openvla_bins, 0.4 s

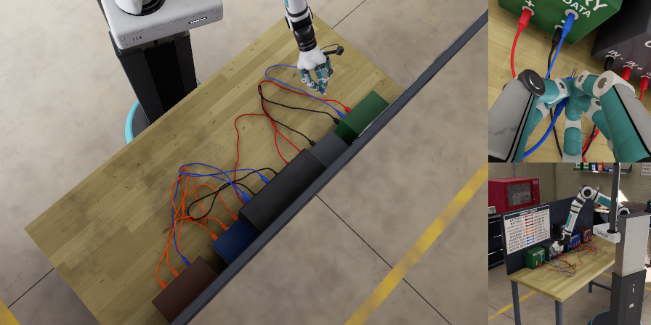R 266 -264 1337, 38 75 55, -91 42 5, 3, tips 0 -8 143, 8 -3 144, 4 6 143, -4 13 145, -10 -8 145. Base. Camera 1351, 4 -31 -95

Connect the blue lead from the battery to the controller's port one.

84 164 84 128 126 122 12 128 126 129 130 127 130 129 130 130 127 130 130 125 127 130 128 128 128
